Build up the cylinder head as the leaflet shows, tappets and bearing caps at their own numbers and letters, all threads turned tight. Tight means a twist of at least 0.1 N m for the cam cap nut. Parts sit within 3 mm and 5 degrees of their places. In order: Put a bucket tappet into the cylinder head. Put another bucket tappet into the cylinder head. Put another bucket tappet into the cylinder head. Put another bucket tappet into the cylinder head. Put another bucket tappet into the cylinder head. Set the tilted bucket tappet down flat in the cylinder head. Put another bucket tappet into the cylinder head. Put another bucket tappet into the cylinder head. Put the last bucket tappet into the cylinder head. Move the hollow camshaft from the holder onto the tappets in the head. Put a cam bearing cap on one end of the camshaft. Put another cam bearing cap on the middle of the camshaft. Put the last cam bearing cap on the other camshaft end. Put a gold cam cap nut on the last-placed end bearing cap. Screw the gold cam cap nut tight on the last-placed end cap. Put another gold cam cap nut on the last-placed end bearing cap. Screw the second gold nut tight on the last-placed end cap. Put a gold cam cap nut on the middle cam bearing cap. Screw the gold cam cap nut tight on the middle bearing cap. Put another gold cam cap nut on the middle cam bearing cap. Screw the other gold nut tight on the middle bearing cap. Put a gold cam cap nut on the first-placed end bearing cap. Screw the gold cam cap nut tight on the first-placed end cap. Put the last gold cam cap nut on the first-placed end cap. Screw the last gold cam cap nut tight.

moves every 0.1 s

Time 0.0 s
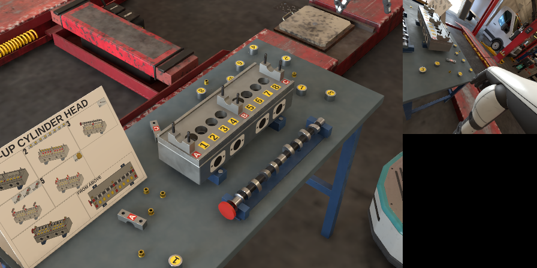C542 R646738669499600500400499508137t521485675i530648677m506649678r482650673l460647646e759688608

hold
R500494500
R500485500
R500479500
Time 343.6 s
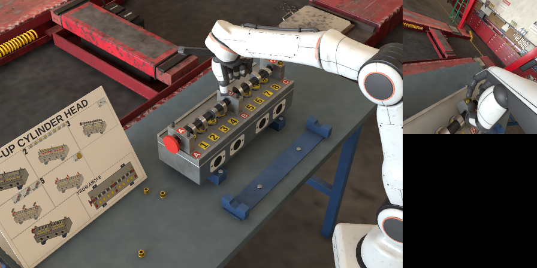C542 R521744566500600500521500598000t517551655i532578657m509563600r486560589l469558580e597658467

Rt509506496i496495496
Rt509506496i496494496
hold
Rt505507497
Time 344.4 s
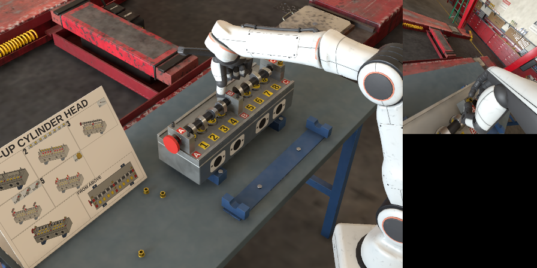C542 R521744566500600500521500598008t525545655i526584657m509563600r486560589l469558580e596658467

Rt488502500i510498500
Rt487506500i512495500
Rt491507499i507494499
Rt499507499i502494498
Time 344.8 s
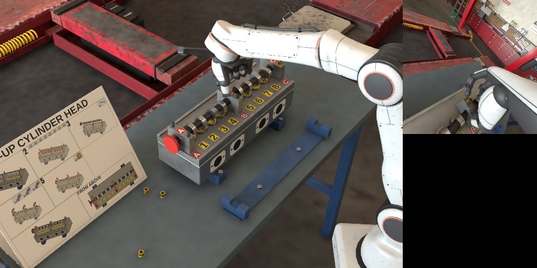C542 R521744566500600500521500598000t511551654i539579656m509563600r486560589l469558580e596658467

Rt504508499i496493498
Rt507508498i495492497
Rt507505499i496495498
hold
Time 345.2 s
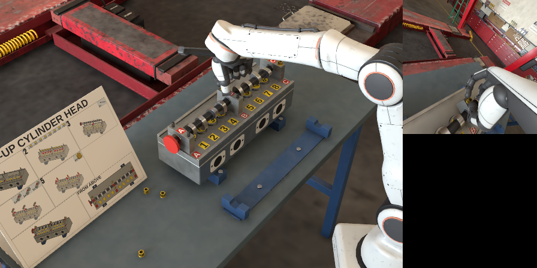C542 R521744566500600500521500598000t513554655i536576656m509563600r486560589l469558580e597658467

Rt508504498i496495497
Rt508505497i495496497
Rt509505496i495496496
Rt509506496i495495496
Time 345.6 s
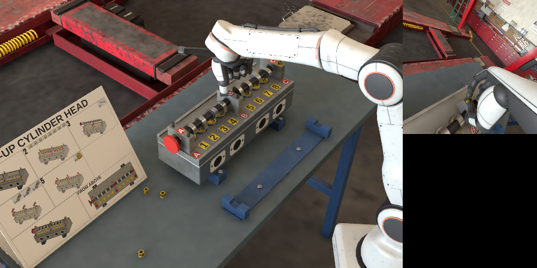C542 R521744566500600500521500598000t518551655i532578657m509563600r486560589l469558580e597658467

Rt509506497i496495497
Rt508507497i497495497
hold
Rt503499499i499502500
